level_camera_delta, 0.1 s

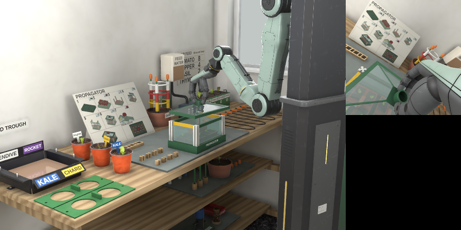R 121 459 2078, 0 100 0, -70 0 71, 25, tips 20 32 148, 31 77 150, 7 76 150, -13 52 68. Camera 684, 0 25 97, 100 1 0

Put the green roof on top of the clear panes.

R491514480500489501485t501518495i499491497m500491497r500500500
